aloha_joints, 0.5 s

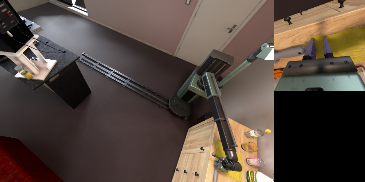R joints -24 219 219 1 -92 -62, 809 340 832, -3 0 -100, -100 7 3, 24. Torso joints 544. Base. Camera 1193 -374 1937, -49 -22 -84, -52 85 8
[-0.418, 0.219, 0.219, 0.015, -1.602, -1.078, 0.25, 0.544, 0.000, 0.000, 0.000]

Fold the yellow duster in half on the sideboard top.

[-0.408, 0.224, 0.224, 0.015, -1.608, -1.178, 0.25, 0.544, 0.000, 0.000, 0.000]
